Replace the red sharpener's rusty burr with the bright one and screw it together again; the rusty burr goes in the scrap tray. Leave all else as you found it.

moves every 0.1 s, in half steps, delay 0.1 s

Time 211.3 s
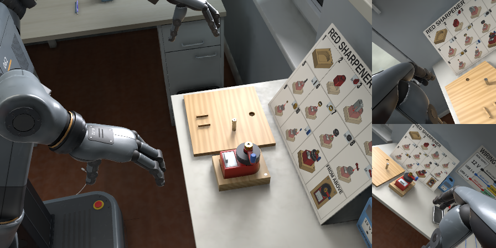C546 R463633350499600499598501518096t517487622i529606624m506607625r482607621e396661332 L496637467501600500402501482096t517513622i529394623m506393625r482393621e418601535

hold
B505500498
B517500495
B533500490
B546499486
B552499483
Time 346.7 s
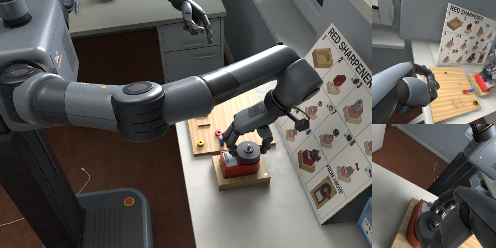C546 R527680399501600498400502510053t517511624i527581624m506581624r487542557e472616371 L491656492482558420406466496000t535423594i529390621m506460565r487463560e403625580

hold
R500502500500540500500e493494488
R500502500500580500500
R500502500501600502500
R502502499503604501500e461486440
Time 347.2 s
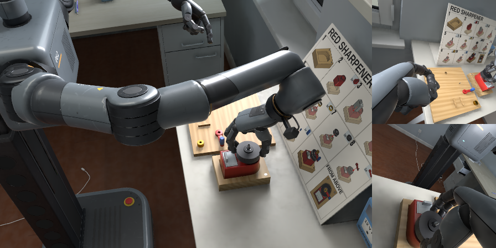C546 R527680399500600497416502555053t517511624i527581624m506581624r487542557e469615364 L491656493482558420406466496000t535423594i529390621m506460565r487463560e403625580

R502502499503608501500
R500502500500610500500e438472429
R499502498500608500500
R499502498502608499500
R501502497502604499500e428472447
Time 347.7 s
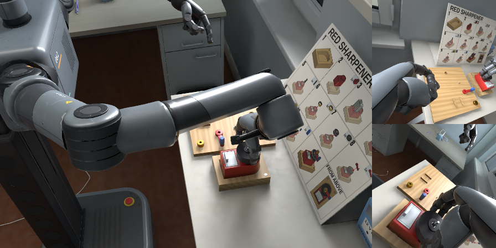C546 R527680399498600498501502600053t517512624i527581624m506581624r487542557e453608347 L491656492482558420406466496000t535423594i529390621m506460565r487463560e403625580

R501502497502600499500
R499502498502586499500e446470475
R500502500502572499500
R500502500502566499500
R498502501501562497500
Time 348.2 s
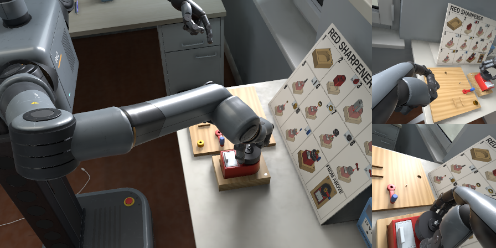C546 R527680399497600501571501570053t516511624i527581624m506581624r487542557e440602340 L491656493482558420406466496000t535423594i529390621m506460565r487463560e403625580

R499502503501562497500
R499502503502562499500e489518487
R499502503502566499500e498530488
R499502503500580500500e508530493
R499502503500594500500
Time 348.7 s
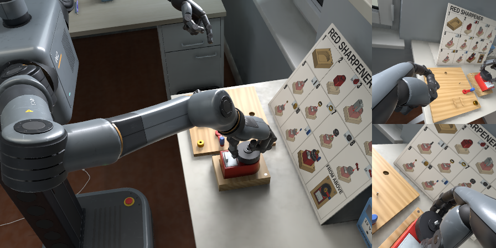C546 R527680399498600503599501514053t516512624i527581624m506581624r487542557e438606338 L491656492482558420406466496000t535423594i529390621m506460565r487463560e403625580

R500502500499604498500
R500502500497608499500e564496541
R501502502498608501500
R501502502498606501500
R500502500498602501500e569496568
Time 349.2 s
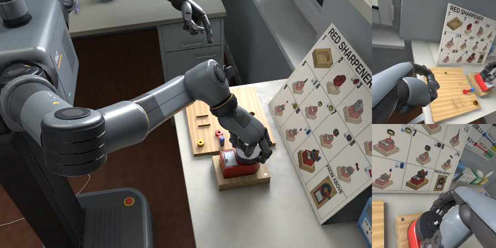C546 R527680399502600504566502425053t516512624i527581624m506581624r487542557e454606348 L491656492483558420406466496000t535423594i529390621m506460565r487463560e403625580

R500502500498594501500e559490570
R501502502496560501500
R501502502496524501500
hold
hold
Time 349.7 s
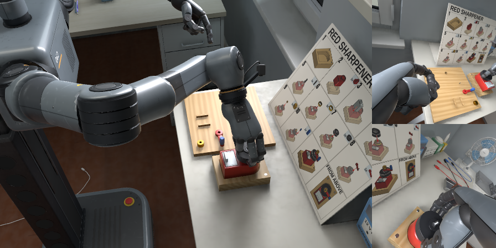C546 R527680399503600502526501403053t516512624i527581624m506581624r487542557e462605358 L491656492482558420406466496000t535423594i529390621m506460565r487463560e403625580

R500502500500498500500t502511499i500495500m500495500r500501499
Rt501504500i500498500m500498500r500501500
Rt500499500i500501500m500501500r500499500
R500502500498492501500r500499501
R502498499498460501500t500498500i500501500m500501500
